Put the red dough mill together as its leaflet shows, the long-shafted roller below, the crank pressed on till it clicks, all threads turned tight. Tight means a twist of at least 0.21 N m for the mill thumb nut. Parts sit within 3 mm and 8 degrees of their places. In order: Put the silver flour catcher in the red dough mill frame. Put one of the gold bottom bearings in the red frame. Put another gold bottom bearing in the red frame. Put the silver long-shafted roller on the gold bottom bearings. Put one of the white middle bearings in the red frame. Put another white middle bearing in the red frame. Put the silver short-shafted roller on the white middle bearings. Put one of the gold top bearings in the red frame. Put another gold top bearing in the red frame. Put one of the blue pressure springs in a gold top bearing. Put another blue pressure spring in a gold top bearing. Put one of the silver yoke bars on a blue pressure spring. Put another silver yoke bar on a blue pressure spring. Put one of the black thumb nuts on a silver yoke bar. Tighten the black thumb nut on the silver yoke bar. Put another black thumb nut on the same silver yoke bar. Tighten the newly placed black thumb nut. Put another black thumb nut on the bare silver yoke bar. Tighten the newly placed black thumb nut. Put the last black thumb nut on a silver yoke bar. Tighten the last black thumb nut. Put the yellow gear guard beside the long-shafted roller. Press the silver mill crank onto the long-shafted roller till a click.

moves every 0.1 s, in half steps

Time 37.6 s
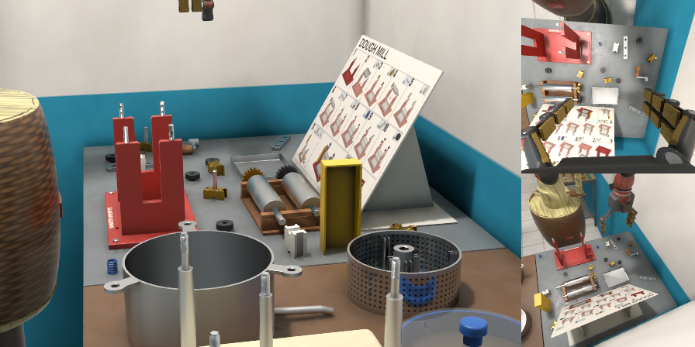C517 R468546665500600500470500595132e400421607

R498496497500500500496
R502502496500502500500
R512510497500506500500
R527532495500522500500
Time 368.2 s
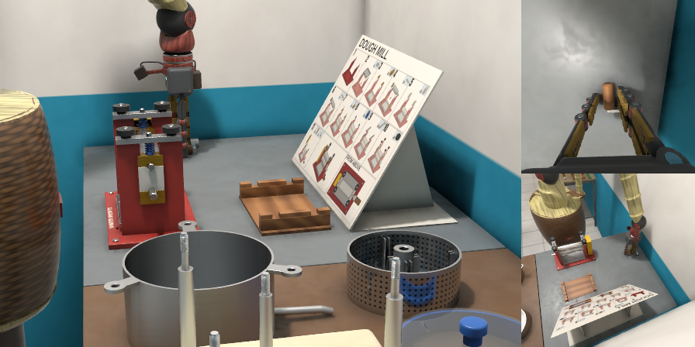C517 R453620701501600501480499598038e419464652

hold
hold
R499496498
hold
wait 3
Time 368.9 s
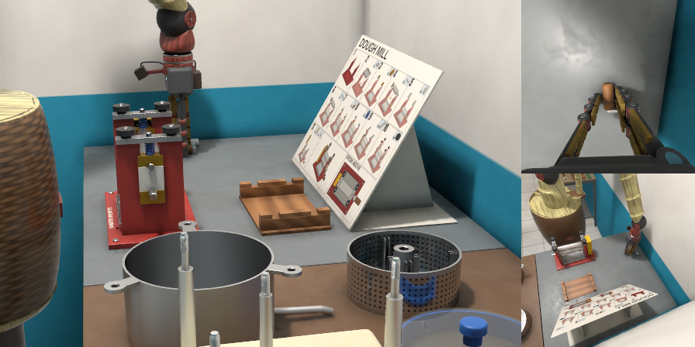C517 R453620701501600501480499598027e419464652

hold
hold
hold
hold
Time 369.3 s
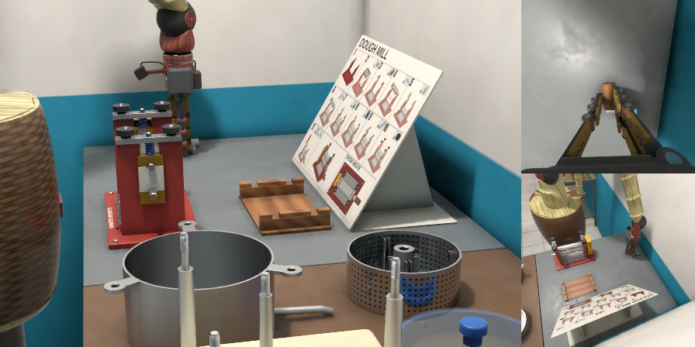C517 R453620701501600501480499598021e419464652

hold
hold
hold
R499480498
R500460496500498500500
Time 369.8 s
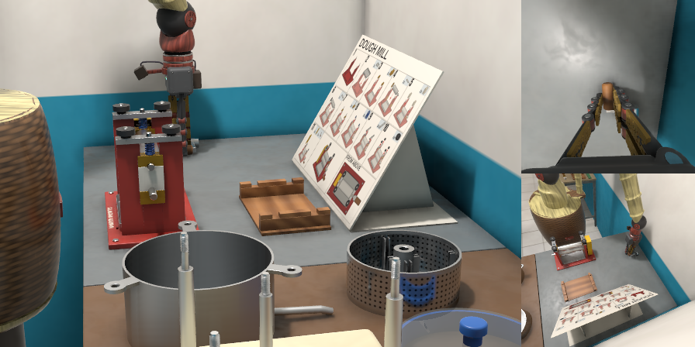C517 R453619701501600501480499598020e419463651

R500428488500494500500
R500408477500490500500
R505398462500486500500
R507402445498482501500
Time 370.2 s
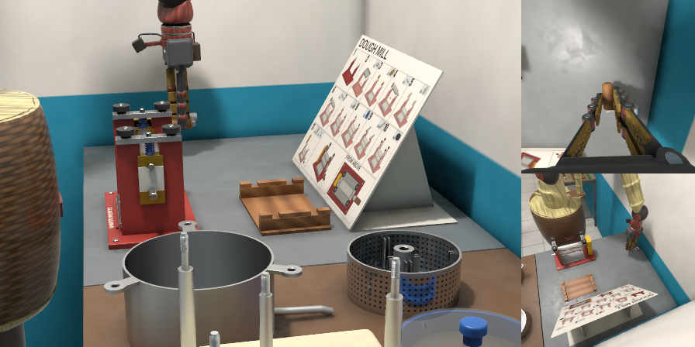C517 R454602697501600501473499596020e414451642

R509412429498480501500
R510420419498476501500
R512430411498474501500
R512436407498472501500
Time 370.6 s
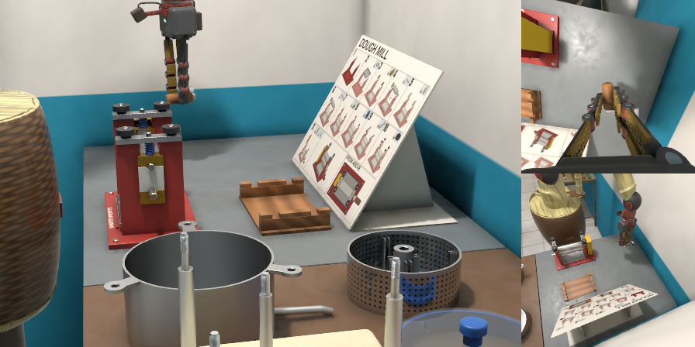C517 R456585681500600502457499590020e410437627

R512444402498470501500
R514448399498470501500
R515454396497468499500
R514460394497468499500
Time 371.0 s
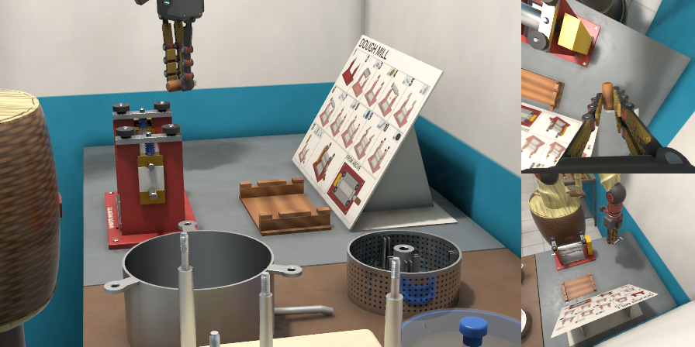C517 R459575660500600502438499578020e405429612

R513464392497466499500
R514468391498466501500
R515472389498466501500
R515476389497466499500
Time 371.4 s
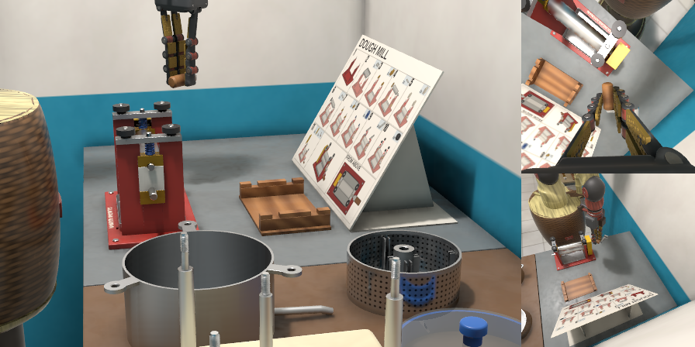C517 R462568637499600502421498561020e400424599

R515478389499464498500
R513480390497464499500
R514484387497466499500
R514488387497466499500
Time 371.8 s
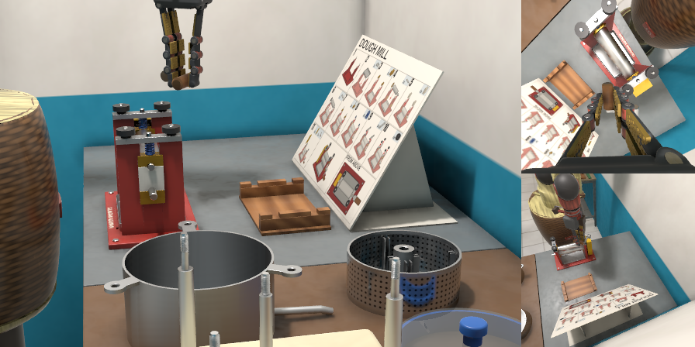C517 R465565614500600502408499538020e395421590

R514492387498466501500
R514496387498468501500
R514500387497468499500
R514502387497470499500
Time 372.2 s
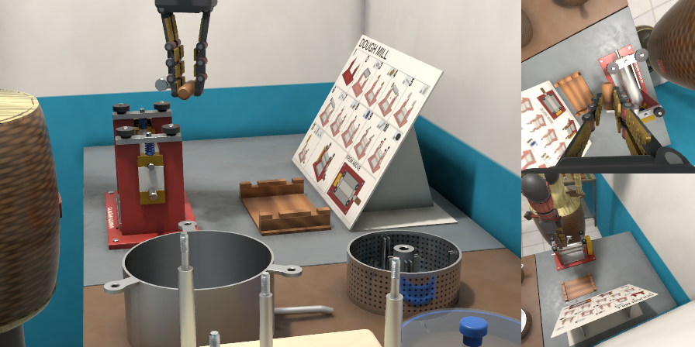C517 R469564591499600502401499515020e395421583

R512506388497472499500
R512512388497472499500
R512518388497474499500
R512524391497476499500
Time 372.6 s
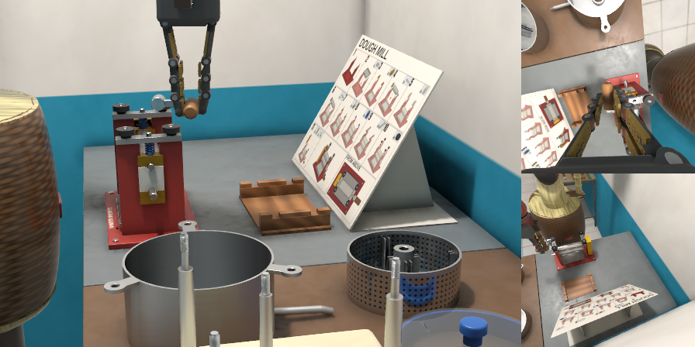C517 R471567567499600502400499495020e400423577

R510536396497480499500
R508550404497482499500
R502570429497488499500
R497588460497492499500
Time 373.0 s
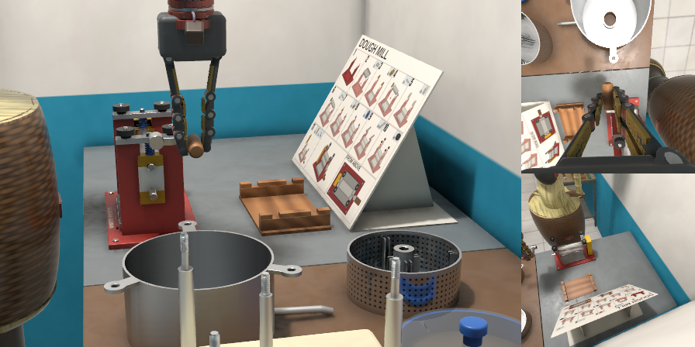C517 R473577548499600502402499482020e410428568

R491594505
R487588540
R484570556
R485554553
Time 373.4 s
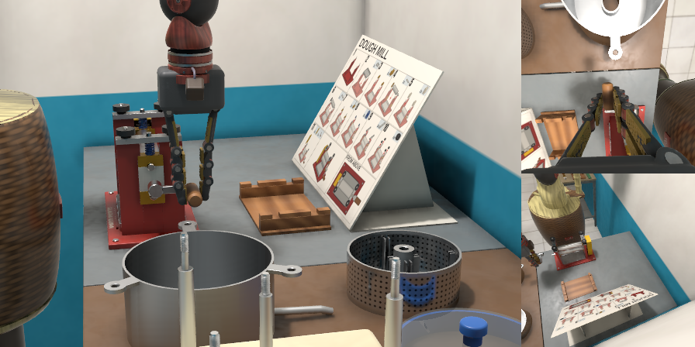C517 R472596553499600500402499480020e422437567

R488534538
R490520522
R496508509
hold
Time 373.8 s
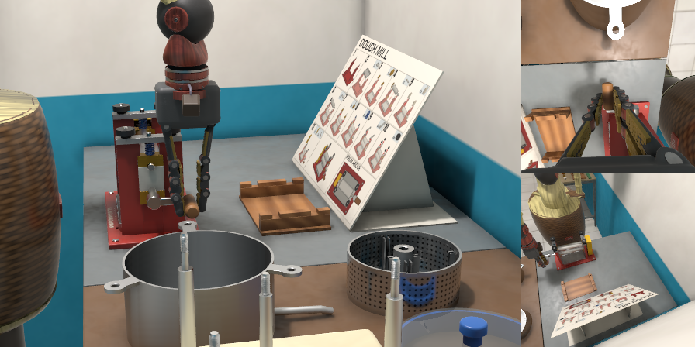C517 R470602559499600500402499481020e425439569

hold
hold
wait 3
R498496504
hold
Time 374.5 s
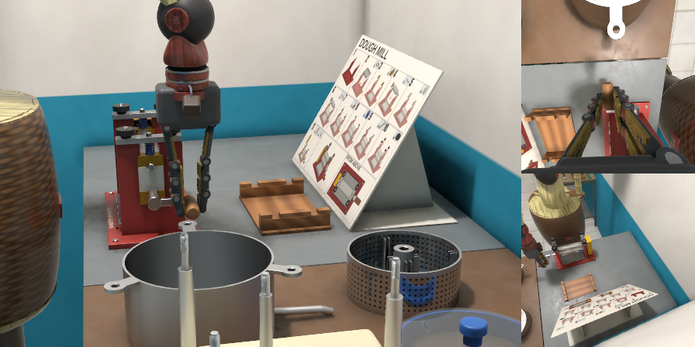C517 R470602559499600501402499481020e425439569

hold
hold
R497496507
R497494514497500499500
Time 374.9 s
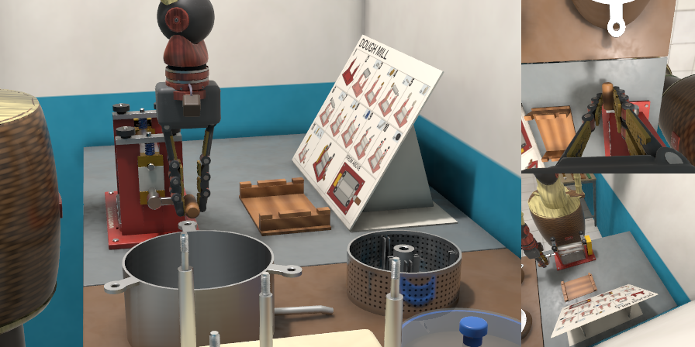C517 R470602560499600500402499480020e425439569

R496494516
R495496515
R494498513
R494498510
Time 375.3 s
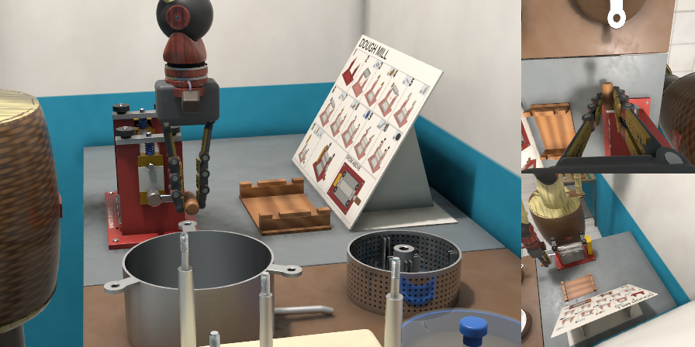C517 R470602563499600499402499480020e425439571

hold
hold
R498496501
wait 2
R496496505
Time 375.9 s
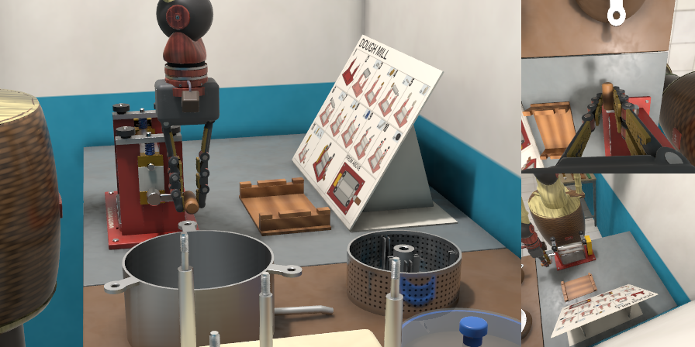C517 R470602563499600499402499480020e425439572

R496496509
R495496512
R495496515
R495498515
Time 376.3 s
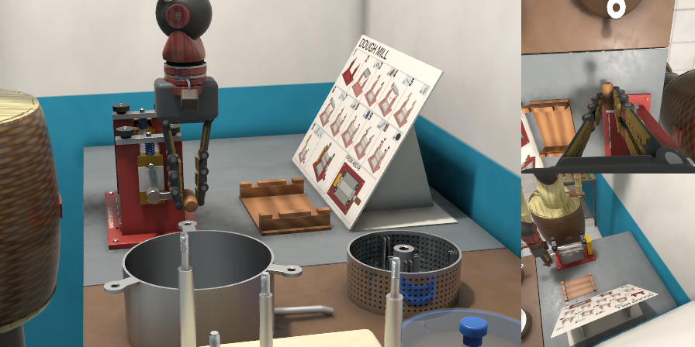C517 R469602566500600499402499480020e424439573

R495498515
R495496515
R493496516
hold
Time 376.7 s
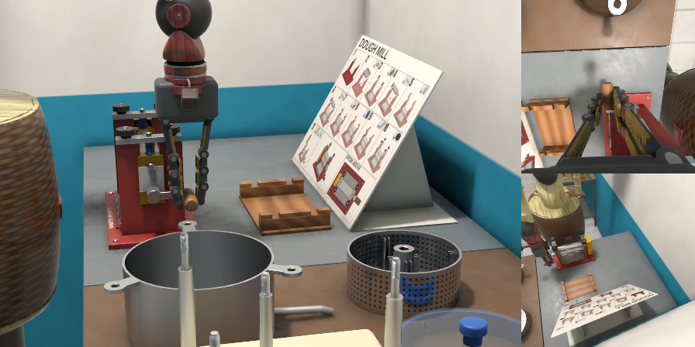C517 R469602567500600499402499480021e424438574

hold
R494496510
R494496506
R496496500
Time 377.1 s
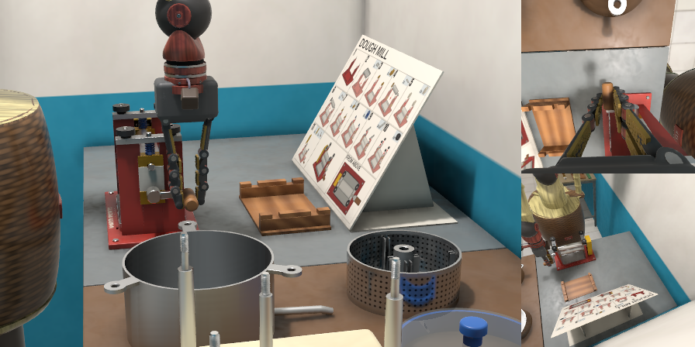C517 R469602567500600498402499480020e424438575

R498496497
R498496492
R499496491
R499496491
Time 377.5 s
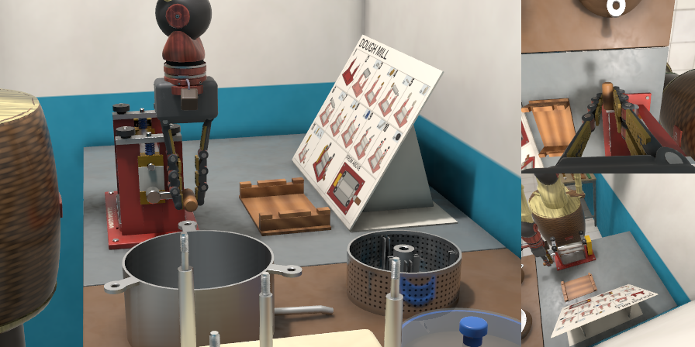C517 R469602566499600499402499480020e424439573

hold
hold
hold
R499496498500500500513
hold
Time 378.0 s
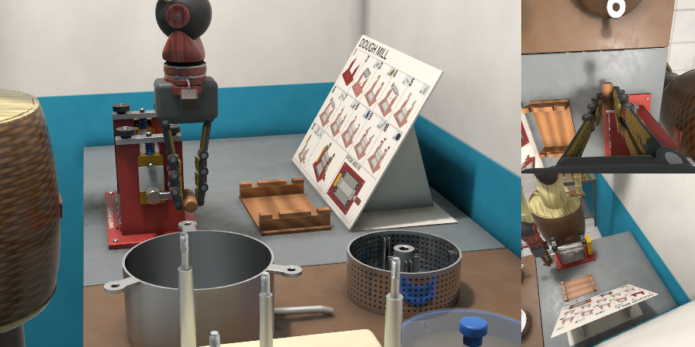C517 R469602566500600499402499480020e424439573

hold
hold
hold
hold
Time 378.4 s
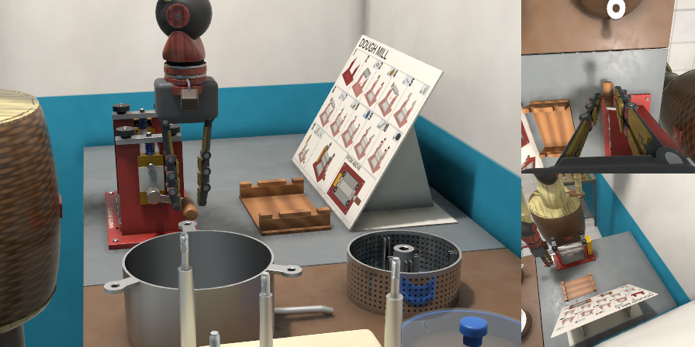C517 R469602565499600499402499480032e424439573

hold
hold
hold
R497498499
